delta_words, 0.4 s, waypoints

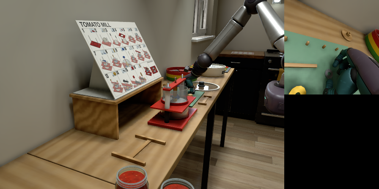R 258 381 1294, 0 100 0, -55 0 84, 20, tips 17 23 107, 17 71 108, 6 43 74, -10 40 66, -21 39 59. Base. Camera 395, 0 29 96, 100 0 0

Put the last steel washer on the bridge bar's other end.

R down 10 tipaway 0 open 1t500499501i500500500m500500500r500500500l500500500 B500500500
